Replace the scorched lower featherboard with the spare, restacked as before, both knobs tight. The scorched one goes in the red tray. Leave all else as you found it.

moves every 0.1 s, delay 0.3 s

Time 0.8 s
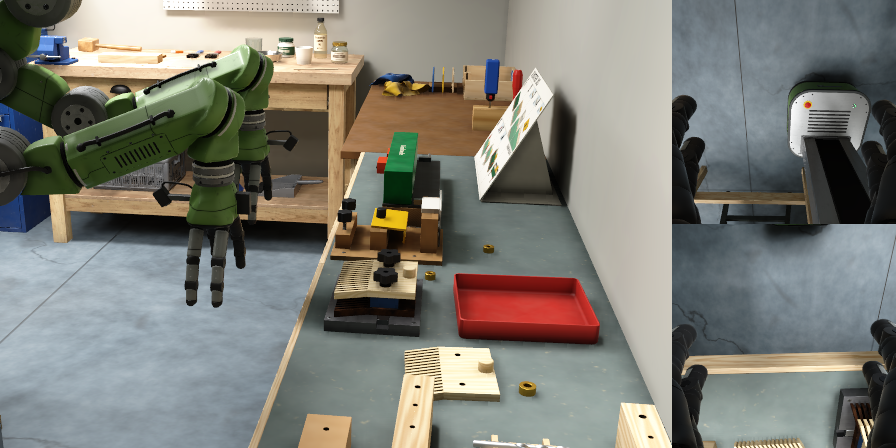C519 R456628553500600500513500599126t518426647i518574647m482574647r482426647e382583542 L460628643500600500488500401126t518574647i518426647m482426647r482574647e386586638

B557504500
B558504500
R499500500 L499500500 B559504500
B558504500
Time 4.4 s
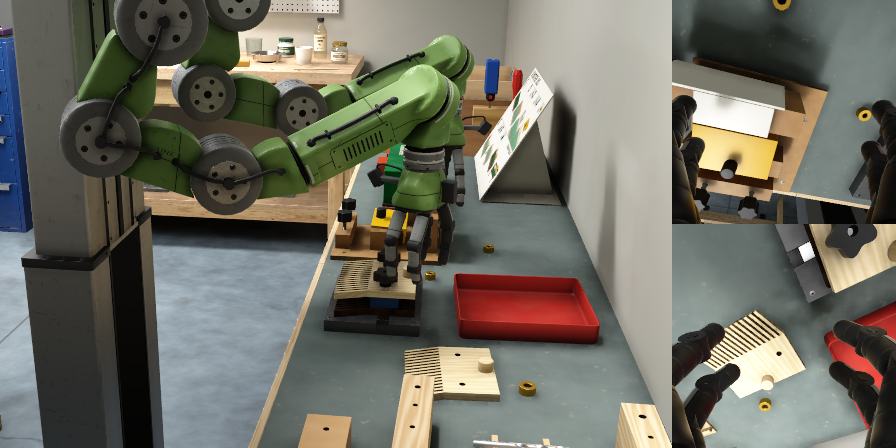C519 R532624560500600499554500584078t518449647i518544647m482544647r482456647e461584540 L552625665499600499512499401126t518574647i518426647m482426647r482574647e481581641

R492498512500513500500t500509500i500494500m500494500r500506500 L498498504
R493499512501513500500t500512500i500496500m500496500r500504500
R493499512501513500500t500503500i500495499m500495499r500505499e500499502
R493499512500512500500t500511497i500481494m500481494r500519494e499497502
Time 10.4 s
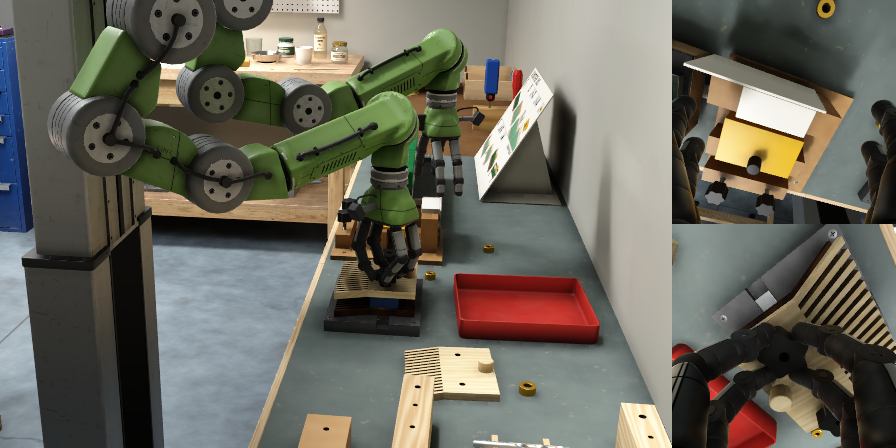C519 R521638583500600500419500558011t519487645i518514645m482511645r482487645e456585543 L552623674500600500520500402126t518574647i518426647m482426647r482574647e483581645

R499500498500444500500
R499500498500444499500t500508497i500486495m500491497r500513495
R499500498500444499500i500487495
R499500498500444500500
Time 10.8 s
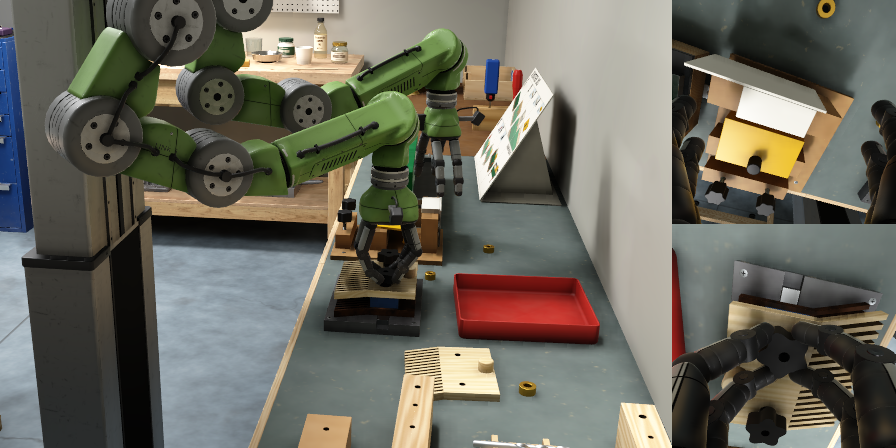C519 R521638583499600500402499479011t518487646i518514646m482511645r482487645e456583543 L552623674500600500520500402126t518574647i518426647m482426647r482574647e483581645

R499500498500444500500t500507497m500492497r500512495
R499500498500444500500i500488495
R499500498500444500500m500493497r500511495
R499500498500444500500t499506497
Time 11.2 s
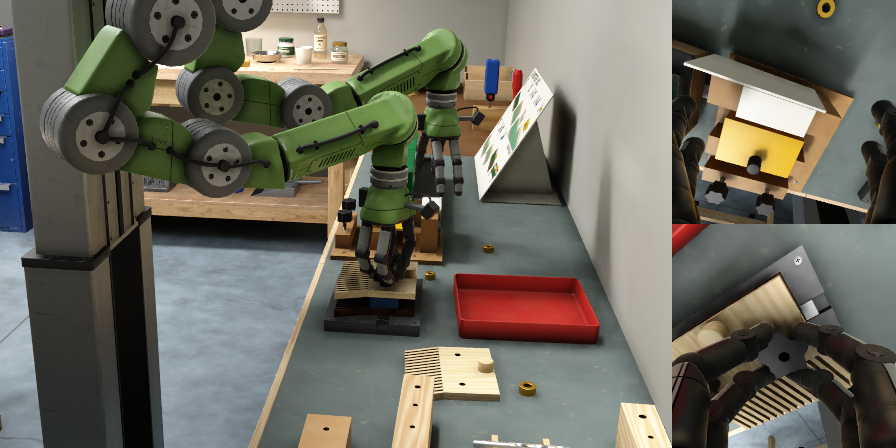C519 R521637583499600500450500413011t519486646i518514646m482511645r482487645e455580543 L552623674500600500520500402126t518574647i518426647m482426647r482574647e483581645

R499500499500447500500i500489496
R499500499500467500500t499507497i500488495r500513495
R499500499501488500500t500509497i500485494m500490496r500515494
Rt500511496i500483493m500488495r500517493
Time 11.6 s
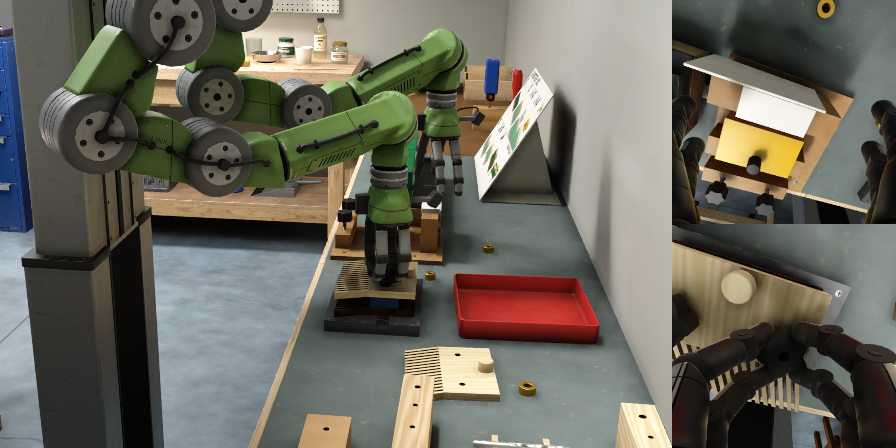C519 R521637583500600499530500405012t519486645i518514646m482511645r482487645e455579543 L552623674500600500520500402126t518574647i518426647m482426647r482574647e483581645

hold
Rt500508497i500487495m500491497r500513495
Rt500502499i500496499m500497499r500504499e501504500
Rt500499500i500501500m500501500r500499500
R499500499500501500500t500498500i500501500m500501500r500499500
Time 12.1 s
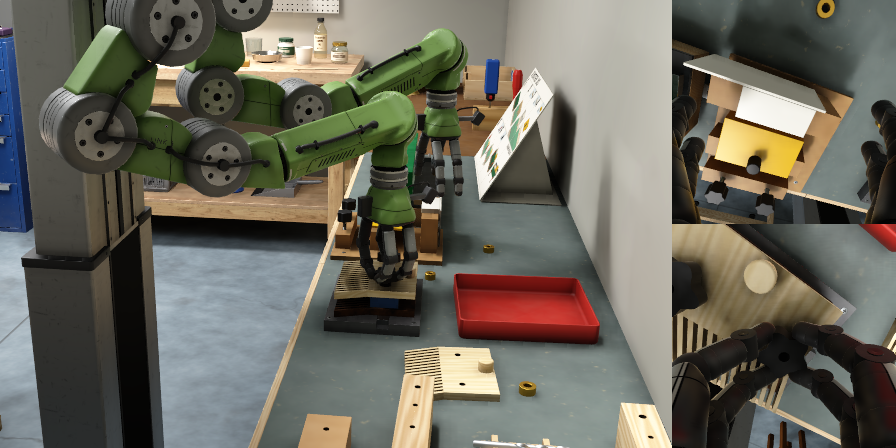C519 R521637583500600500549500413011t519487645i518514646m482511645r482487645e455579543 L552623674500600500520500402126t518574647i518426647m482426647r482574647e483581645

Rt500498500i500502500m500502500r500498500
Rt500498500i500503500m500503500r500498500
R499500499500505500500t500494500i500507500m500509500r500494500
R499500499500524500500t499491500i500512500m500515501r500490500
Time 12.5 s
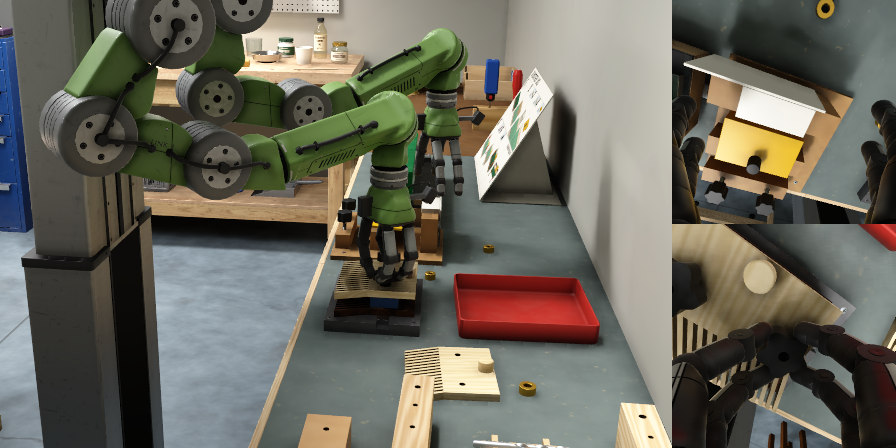C519 R521637583500600500548500412014t519485646i518515646m482512645r482485646e455580543 L552623674500600500520500402126t518574647i518426647m482426647r482574647e483582645

R499500499500543500500t499492501i500514501m500517502r500491501
R499499499500553500500i500512501m500514502
R500499499500556499500i500503501m500504501
R499500499500556500500i500498500m500498500
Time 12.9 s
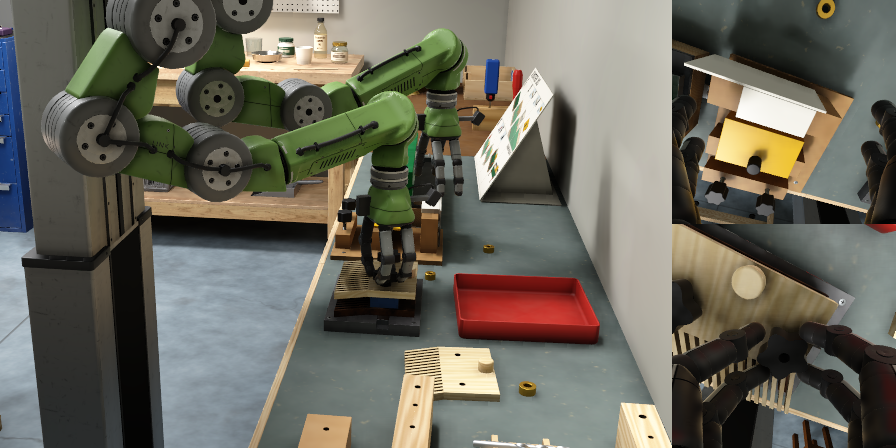C519 R521638583499600500526500403029t519477646i518522646m482521645r482478646e455581543 L552623674500600500520500402126t518574647i518426647m482426647r482574647e483582645

R499499499500556500500i500497500
R499499499500556500500
R499500500500556500500i500499500
R499500500500556500500
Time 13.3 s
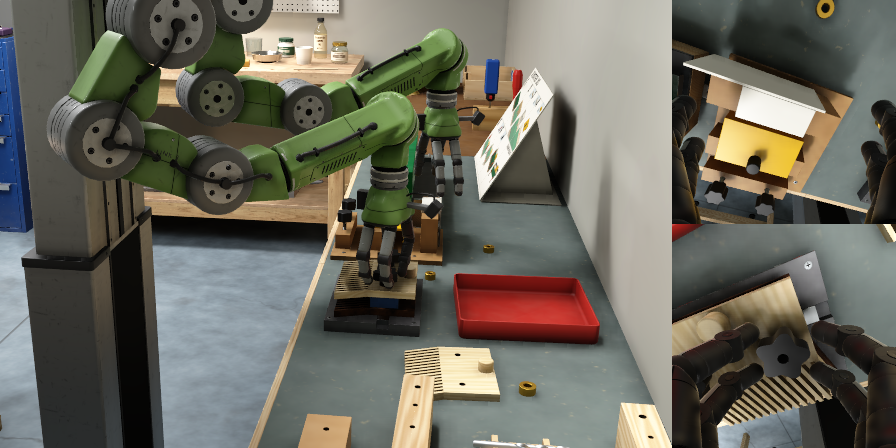C519 R521638583500600500446500416037t518474647i518528646m482528646r482475647e456586543 L552623674500600500520500402126t518574647i518426647m482426647r482574647e483582645

R499499499500555500500
R498499499500556501500
R499500499500556501500
R499500499500556500500
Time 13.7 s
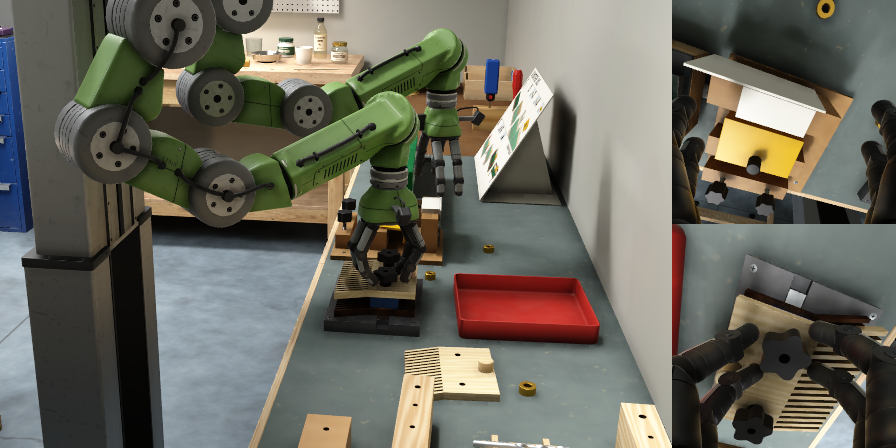C519 R521638583500600500401500483036t518474647i518527646m482526646r482475647e456590543 L552623674500600500520500402126t518574647i518426647m482426647r482574647e483582645

R499499499500556500500
R499499500500555500500
R499500500500556500500
R499500500500556500500e501503501
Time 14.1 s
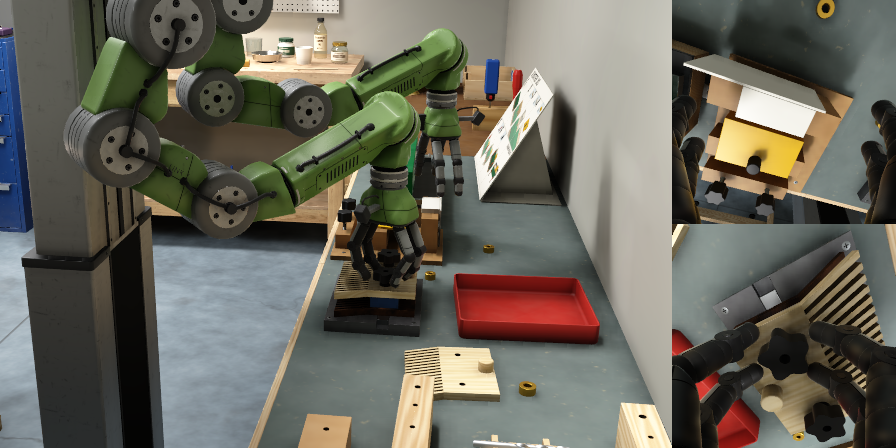C519 R521638583500600500422500562036t518474647i518526646m482526646r482475647e457595544 L552623674500600500520500402126t518574647i518426647m482426647r482574647e483582645

R499500499500556500500e500498500
R498500499500556500500
R498500499500556500500e501502500
R499499499501555500500e501499500
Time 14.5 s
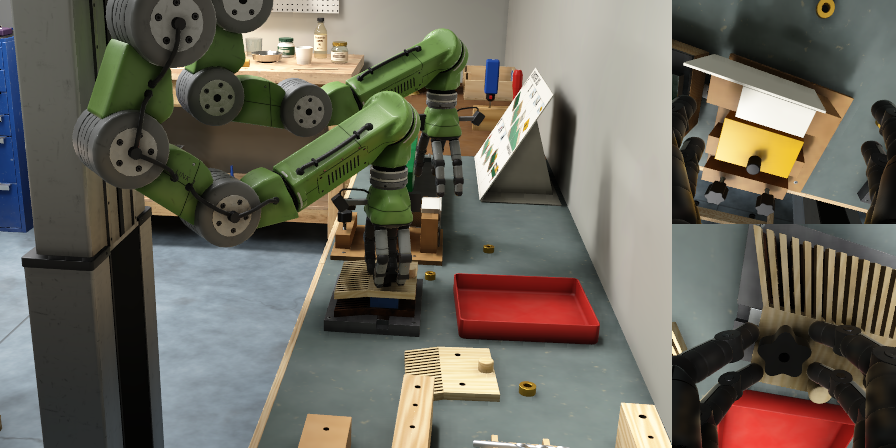C519 R521637583500600500494500600036t518474647i518526646m482526646r482475647e458598544 L552623674500600500520500402126t518574647i518426647m482426647r482574647e483582645

R499499499501555500500e500498500
R499500499500556500500e501500500
R499500499500552500500e501500500
R499499499500533500500
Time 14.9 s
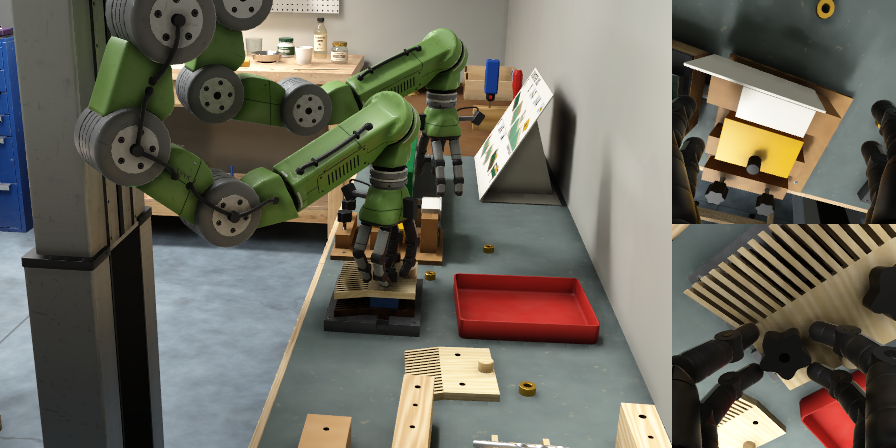C519 R521638583500600500569500572036t518474647i518526646m482526646r482475647e458598544 L552623674500600500520500402126t518574647i518426647m482426647r482574647e483581645

R499499499500512500500
hold
hold
R499499499500506499500t500503500i500498500m500498500r500503500
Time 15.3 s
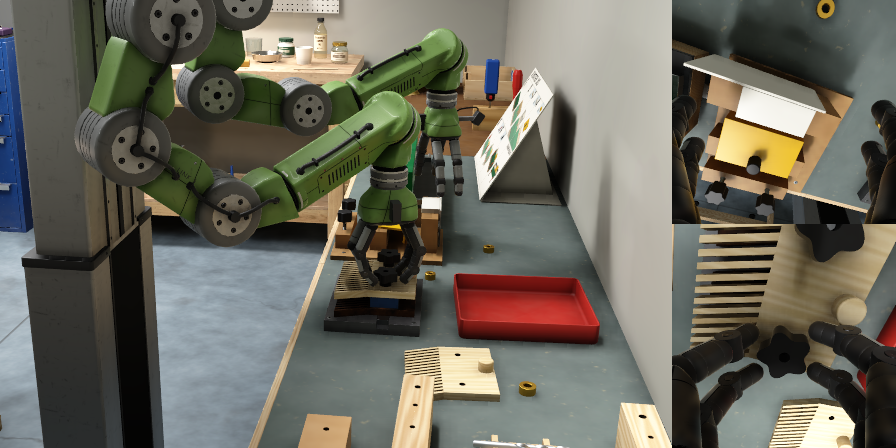C519 R521638583500600500598500520036t518474647i518526646m482526646r482475647e458598545 L552623674500600500520500402126t518574647i518426647m482426647r482574647e483581645

R499499499500512499500t500509500i500492500m500492500r500508500
R499499500500509500500t500511500i500489500m500489500r500511500
Rt500505500i500490500m500490500r500505500
Rt500504500i500495500m500495500r500505500
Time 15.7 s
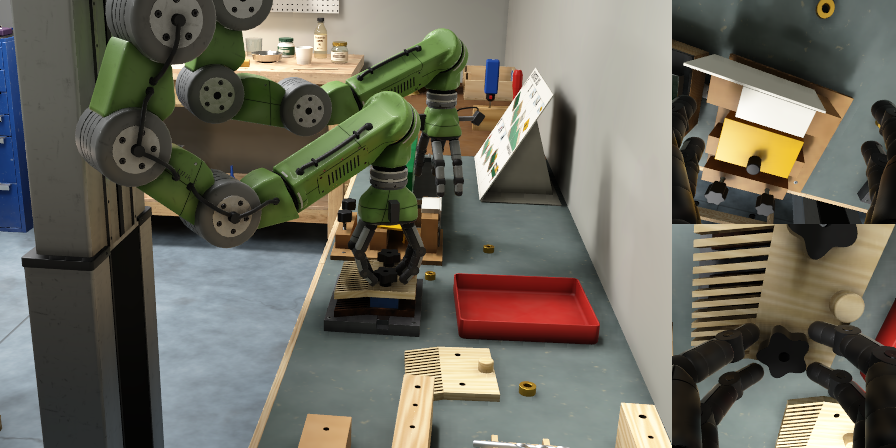C519 R521638583500600499599500513033t518476647i518526646m482525646r482476647e458598545 L552623674500600500520500402126t518574647i518426647m482426647r482574647e483581645

R498500499500497500500t500503499i500497499m500497499r500504499
R498500499500488500500t500510496i500489495m500489495r500512495
R498500499500477500500t500512495i500484493m500485493r500516493
R499499499501462500500t500509497i500487495m500487495r500513495
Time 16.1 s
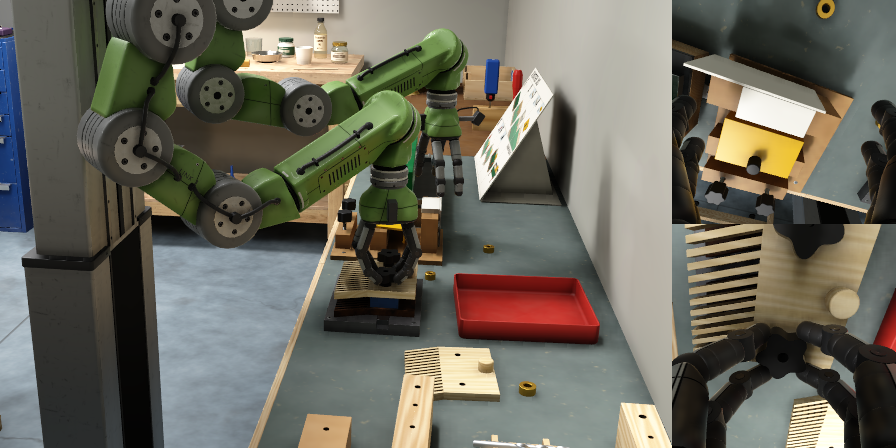C519 R521637583500600499600500508017t518484647i518517647m482517647r482484647e458599545 L552623674500600500520500402126t518574647i518426647m482426647r482574647e483581645

R499499499501450500500t500508497m500487495
R499499499500445500500t500508497m500487495r500513495
R499498499500444500500t500509497i500488496m500486495
R499499499500444500500t500510496i500487495m500485494r500514494
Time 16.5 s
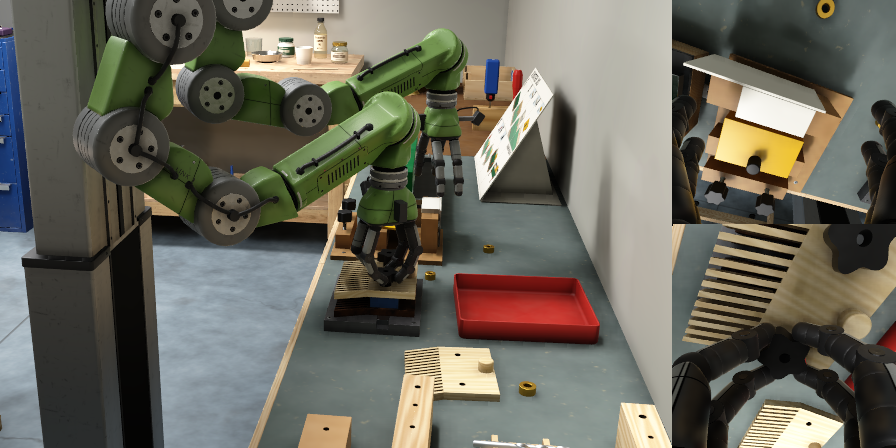C519 R521638583500600500587500550010t518487646i518514645m482515645r482487645e458597544 L552623674500600500520500402126t518574647i518426647m482426647r482574647e483581645

R499499500500444499500m500486495
R499499500500444499500t500508497i500489496m500488496r500512496
R498499499500444500500t499507497i500491497m500490497r500511496
R498499499500444500500t499506498i500492498m500491498r500509497
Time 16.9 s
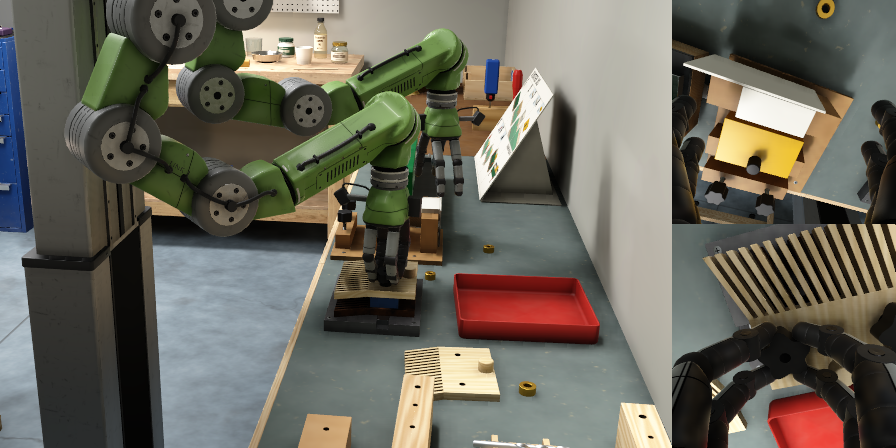C519 R521638583500600500532500595010t519488646i518514645m482514645r482487645e457594544 L552623674500600500520500402126t518574647i518426647m482426647r482574647e483581645

R498499499500444500500t499505498i500493498m500492497r500508497
R498499499500444500500t500504499i500495499m500494498r500506498
R498499499500444500500t500503499i500496499m500496499r500505499
R498499499500444500500t500502499i500498499m500497499r500503499
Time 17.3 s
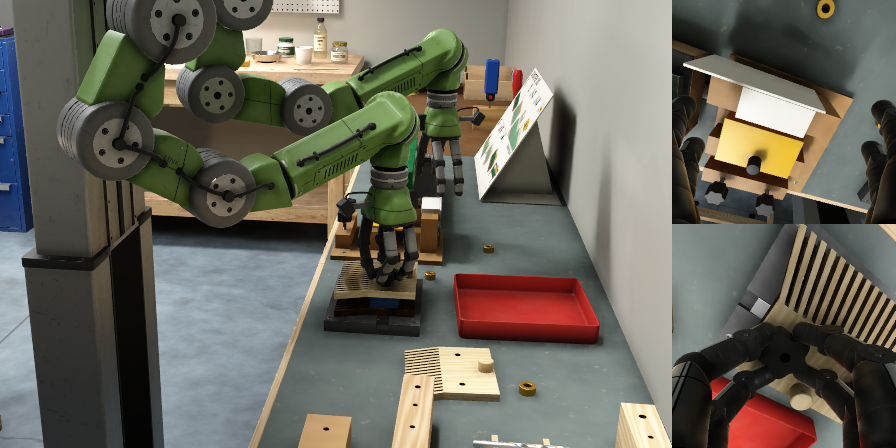C519 R521638583500600500442500581011t518487646i518514646m482515646r482487646e456590543 L552623674500600500520500402126t518574647i518426647m482426647r482574647e483581645

R498500499500444500500i500499499m500498499r500503499
R498500498500444500500t500501499i501500500m500499499r500502499e500499500
R498500498500444500500
R499499498500444500500t500503499i500499500m500498499r500504499e501501500
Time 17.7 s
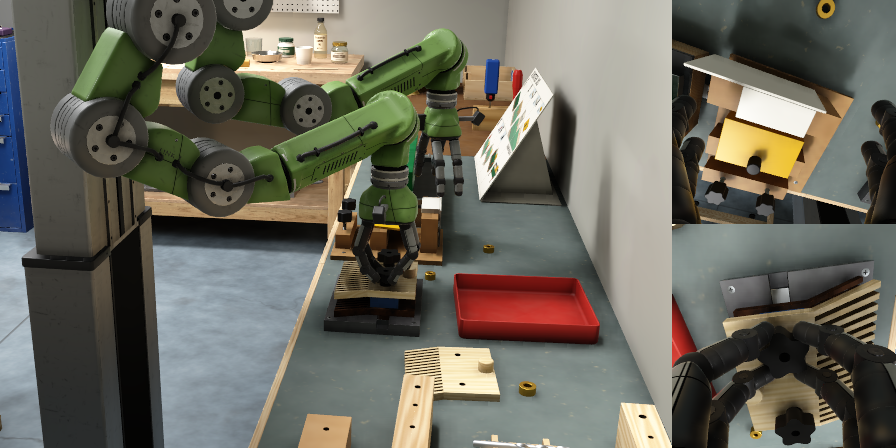C519 R521637583500600500401500511012t519486647i518515646m482515646r482486646e456587543 L552623674500600500520500402126t518574647i518426647m482426647r482574647e483581645

R499499498500444500500t499506498i500495498m500494498r500508497e501502500
R499499498500444500500t499507497i501493497m501492497r501510496
R499499498500444500500t499506498
R499499498500444500500i501494498m501493498r501508497
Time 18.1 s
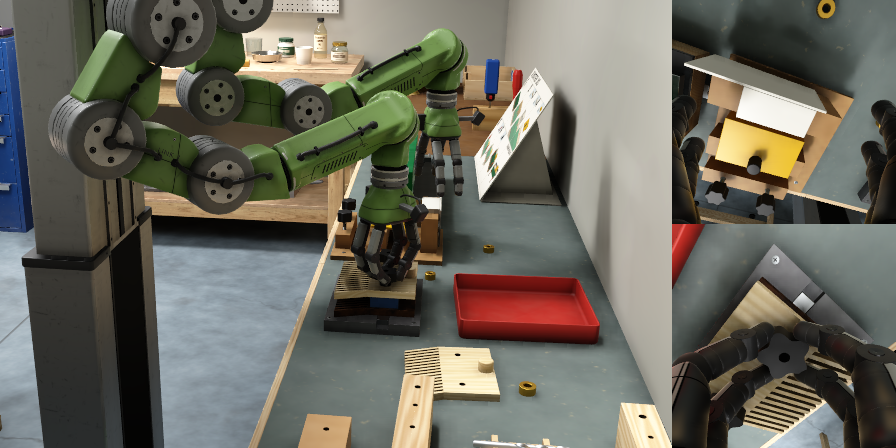C519 R521637583499600500425500434012t519486646i518515646m482515646r482485646e456586543 L552623674500600500520500402126t518574647i518426647m482426647r482574647e483582645

R499499498500444500500
R499499498501444500500
R499499498501444500500t500505498i501495499m501494498
R499499498500444499500i501496499m501495498r501507498
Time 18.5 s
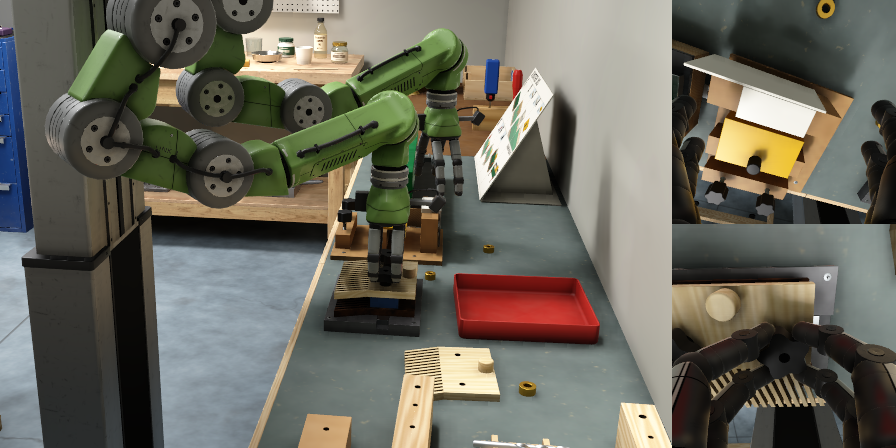C519 R521637583499600499499499400011t518487646i518514646m482514646r482486646e456583543 L552623674500600500520500402126t518574647i518426647m482426647r482574647e483582645

R499499499500448499500t500504498i501497499m501496498r501506498
R499499499500467500500t500504499i501497499m501496499r501505498
Rt499503499i501497499m501497499r501505498
Ri501497499m501497499r501505498
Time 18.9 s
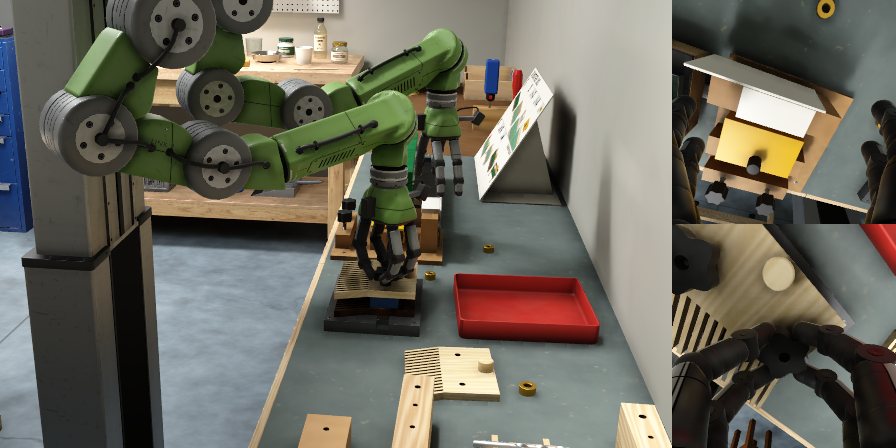C519 R521637583500600500573500432011t519487646i518514646m482514646r482486646e455580543 L552623674500600500520500402126t518574647i518426647m482426647r482574647e483582645

Ri501498499m501497499r501504499
Rt500502499r501503499
Rt500501500i500499500m500499500r500501500e501504500
Rt500499500i500501500m500501500r500499500
Rt500499500
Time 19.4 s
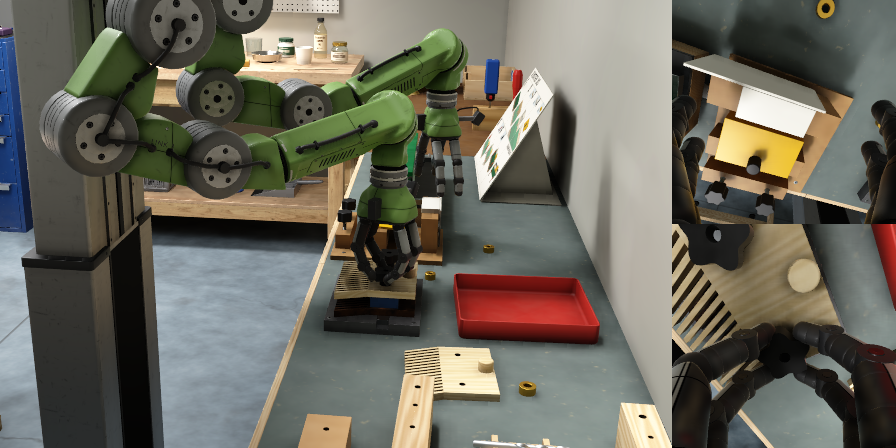C519 R521637583500600500585500447012t518487646i518515646m482515646r482486646e455580543 L552623674500600500520500402126t518574647i518426647m482426647r482574647e483582645

R499500499500501500500t500498500i500502500m500502500r500498500
Rt500497500i500503500m500503500r500497500
R499500499500502500500t500493500i500508500m500507500r500494500
R499499499500512500500t500490500i500514501m500513500r500491500
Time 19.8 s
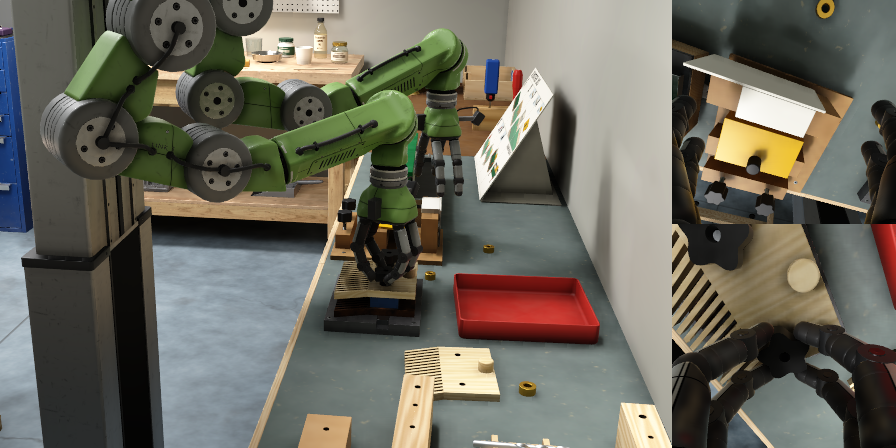C519 R521637583500600500585500447014t519485647i518515646m482516646r482485646e455581543 L552623674500600500520500402126t518574647i518426647m482426647r482574647e483582645

R500499498500524499500i500515501m500515501r500492500
R499500498500538499500i500511501m500509501
R499500499500549500500i500501500m500501500
R499499500500555500500i500497500m500497500
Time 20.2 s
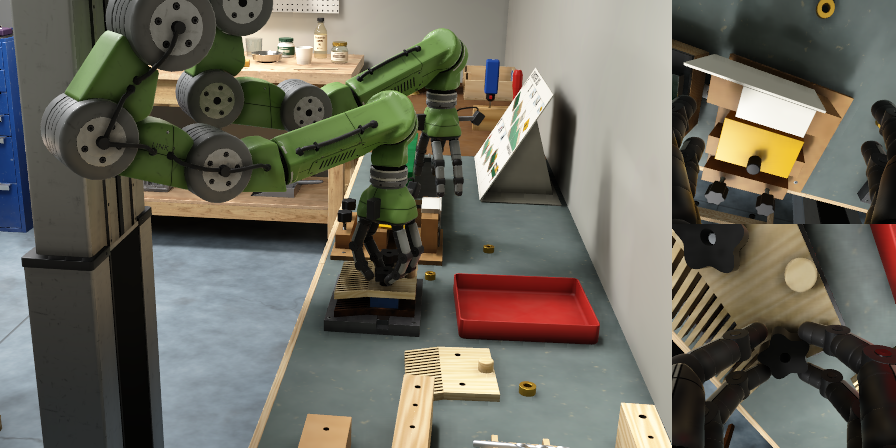C519 R521637583500600500580500440026t519479647i518521646m482521646r482479646e456582543 L552623674500600500520500402126t518574647i518426647m482426647r482574647e483582645

R499500500500556500500i500496500
R498500500500556500500i500497500
R498500499500556500500m500499500
R499499499500556500500
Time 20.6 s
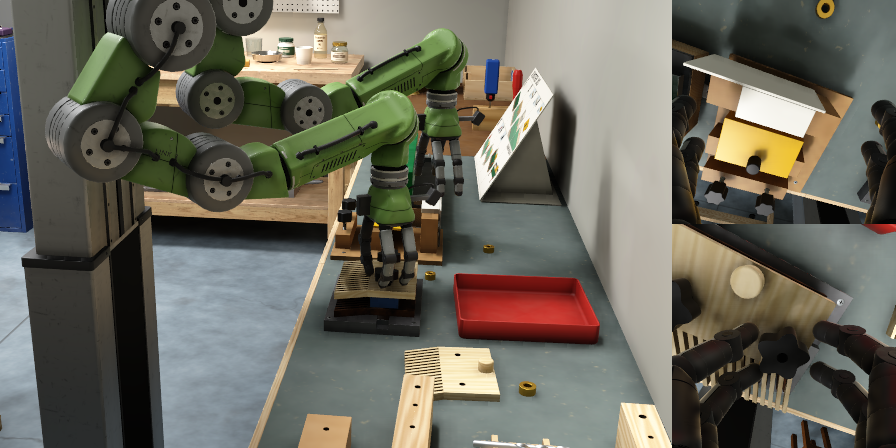C519 R521637583500600499525499403039t519474647i518529647m482528647r482474647e456585543 L552623674500600500520500402126t518574647i518426647m482426647r482574647e483582645

R499499499500555500500
R499499499500556500500
R499500499500556500500
R499500499500556500500
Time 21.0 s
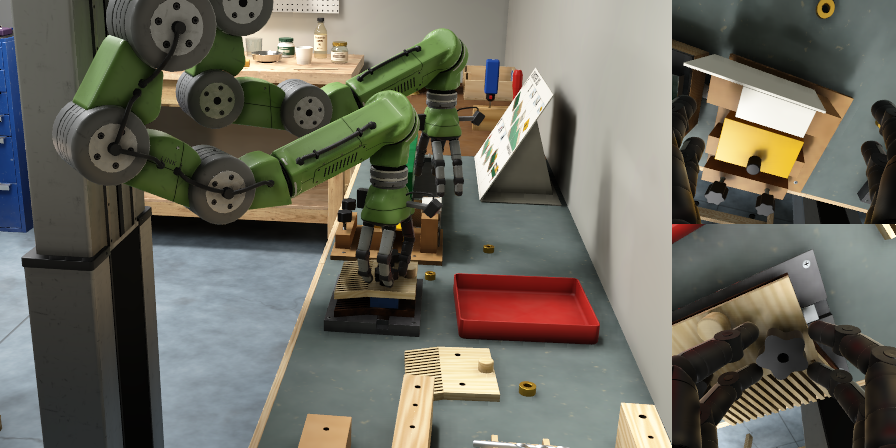C519 R521637583500600500445500417036t519474647i518526647m482526647r482474647e456590544 L552623674500600500520500402126t518574647i518426647m482426647r482574647e483582645

R499500499500556500500
R499499500500556500500
R499499500500555500500
R499500499500556500500e500502501
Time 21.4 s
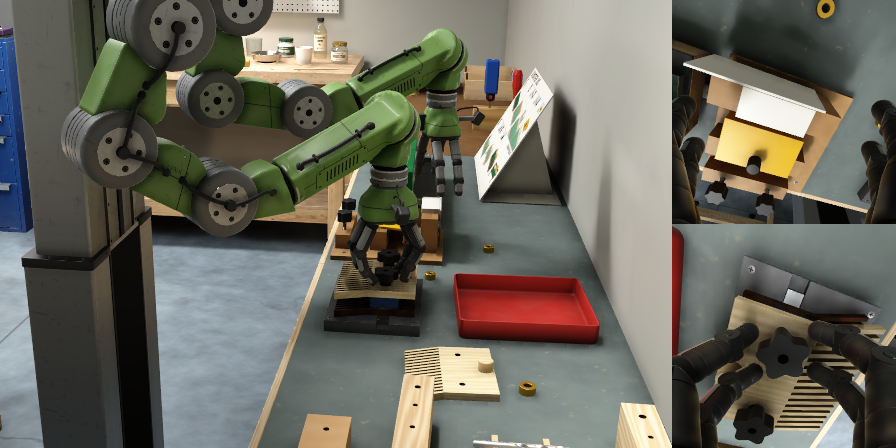C519 R521637583500600500401500485036t519474647i518526647m482526647r482474647e457594544 L552623674500600500520500402126t518574647i518426647m482426647r482574647e483582645

R499500499500556500500
R499500499500556500500e501500500
R499500500500556500500e501500500
R499499499500556500500e501500500
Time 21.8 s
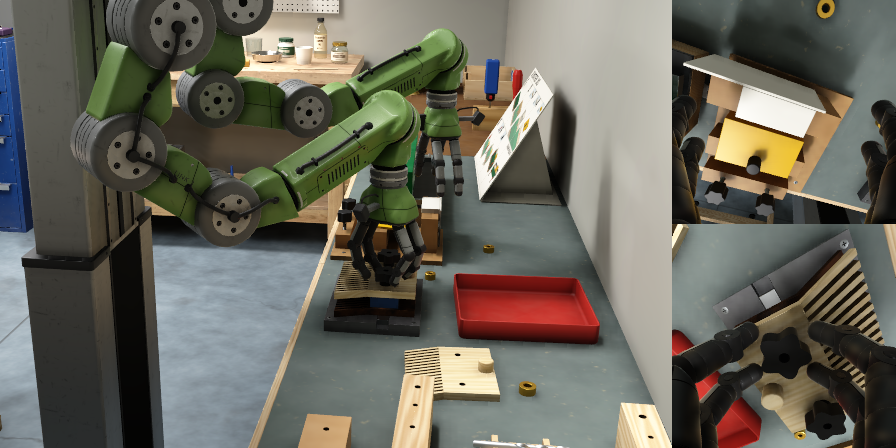C519 R521637583500600500423500564036t519474647i518526647m482526647r482474647e458597544 L552623674500600500520500402126t518574647i518426647m482426647r482574647e483582645

R499499499501556500500e501500500
R499499499501556500500e501499500
R499500499500556500500e501500500
R499500499500555500500e501501500
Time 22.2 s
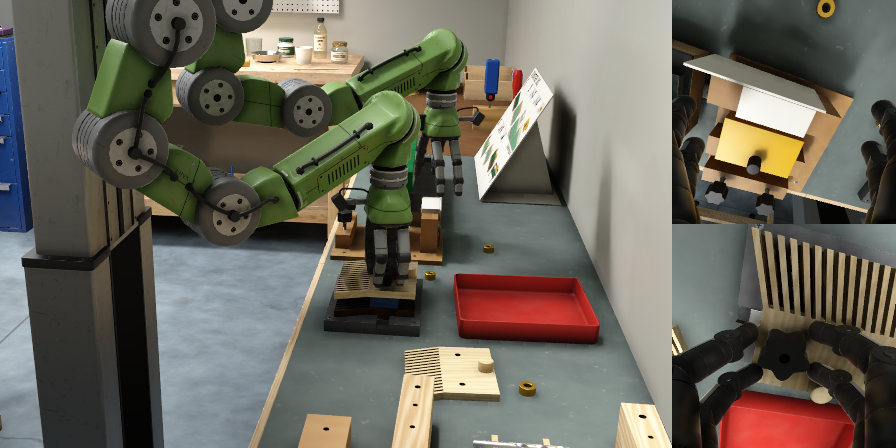C519 R521637583500600500496500600036t519474647i518526647m482526647r482474647e458598545 L552623674500600500520500402126t518574647i518426647m482426647r482574647e483582645

R499499499500556500500e501500500
R499499499500556500500e501499500
R499499500500552500500
R498500500500533499500e500501500
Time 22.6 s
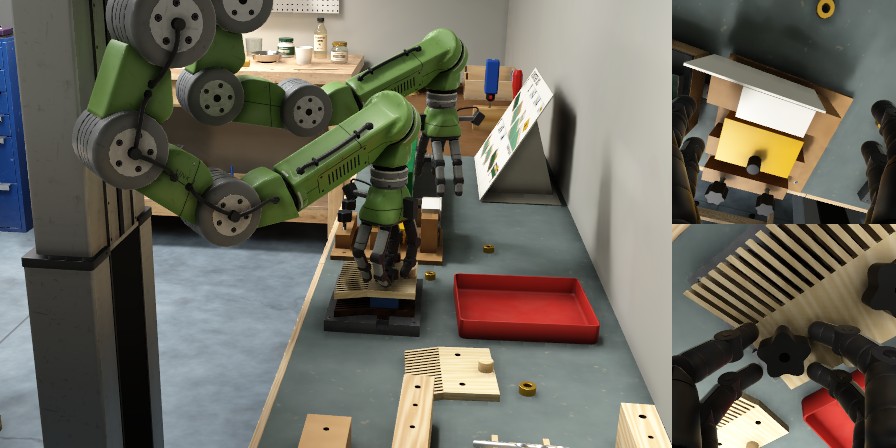C519 R521637583500600500571500571036t519474647i518526647m482526647r482474647e458598545 L552623674500600500520500402126t518574647i518426647m482426647r482574647e483582645

R498500499
hold
R499499499500500500500
hold
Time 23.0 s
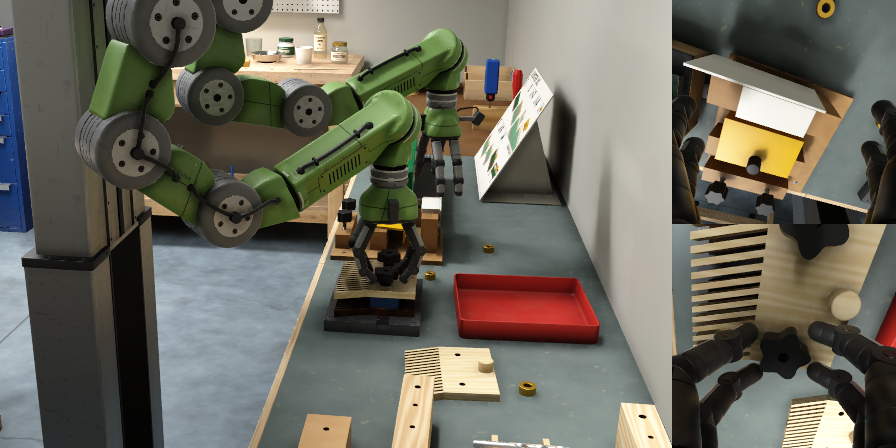C519 R521637583500600499600500508036t519474647i518526647m482526647r482474647e458598545 L552623674500600500520500402126t518574647i518426647m482426647r482574647e483581645

hold
R499500499500504500500t500503500i500497500m500497500r500503500
R499500499500507500500t500509500i500492500m500492500r500508500
R499499499501505500500t500506500i500494500m500494500r500505500
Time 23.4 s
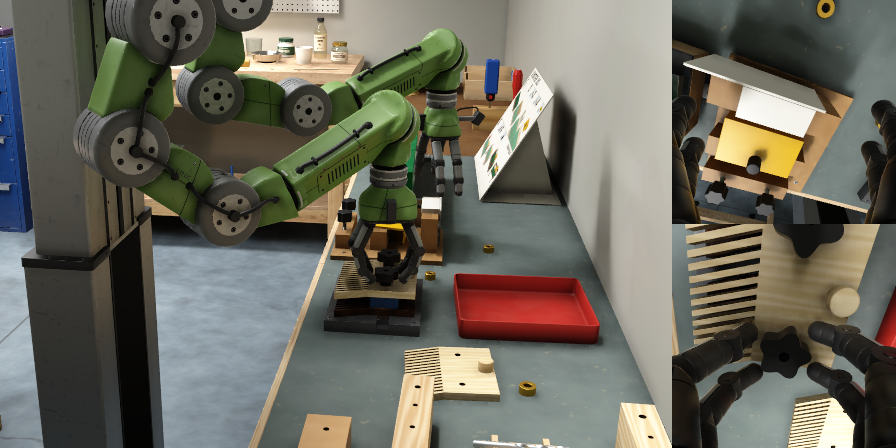C519 R521637583500600499600500507036t519474647i518526647m482526647r482474647e458598545 L552623674500600500520500402126t518574647i518426647m482426647r482574647e483581645

Rt500508498i500488497m500488497r500512497
R499500499500500500500t500518492i500474489m500474489r500526489
R499500499500496500500t500526488i500466482m500466482r500535482
R499499499500477500500t500518492i500476488m500477489r500523489
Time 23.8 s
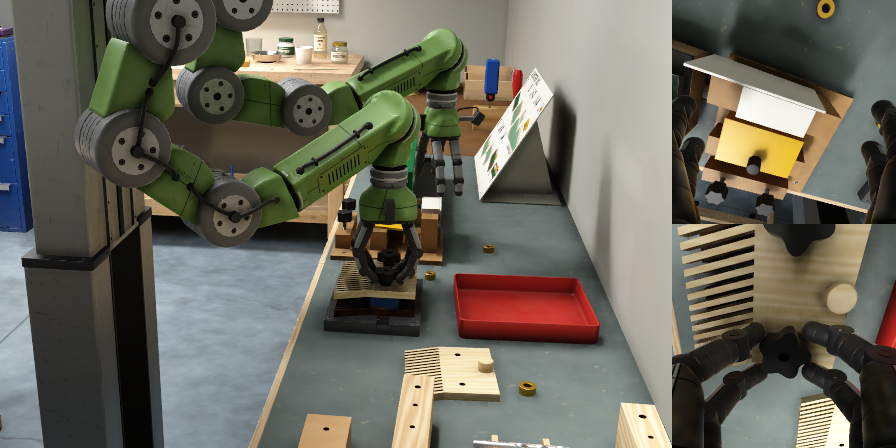C519 R521637583500600500600500500024t519480647i518521647m482521647r482479647e458598545 L552623674500600500520500402126t518574647i518426647m482426647r482574647e483581645

R498499499500456500500t499514494
R498498499500446500500t498514493i500476488m500478489r500522489
R498498499500444500500t498515492i500474486m500476487r500523487
R498499499500444500500t498517491i500472485m500475486r500525486
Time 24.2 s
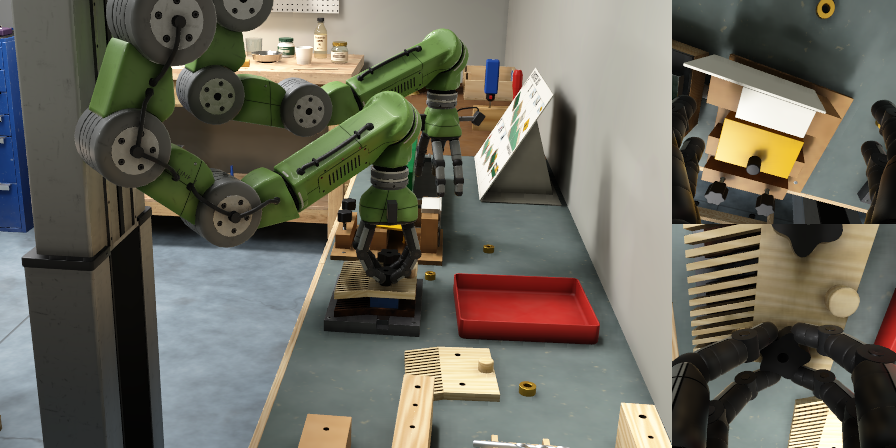C519 R521638583500600500599500514008t520489644i518513644m482511644r482490643e458598545 L552623674500600500520500402126t518574647i518426647m482426647r482574647e483581645

R498499499500444500500t499516492i500474486m500476487r500523487
R498499499501444500500t499515493i500475487m500477488r500522488
R498499498501444500500t499514493i500476488m500478489r500521489
R498499498500444500500t498513493m500479489r500520489
